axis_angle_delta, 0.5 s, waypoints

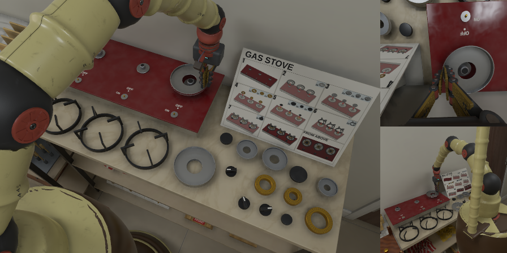R 739 -124 978, 0 0 -100, 0 100 0, 4. Base. Camera 111 -328 1790, 46 20 -87, 38 -92 -1

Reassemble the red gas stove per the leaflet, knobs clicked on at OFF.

position: 0.0 0.0 -0.4; rotation: 0.04 0.64 0.76 0.3; gripper: 0.0
base: 0.1 0.0 0.1
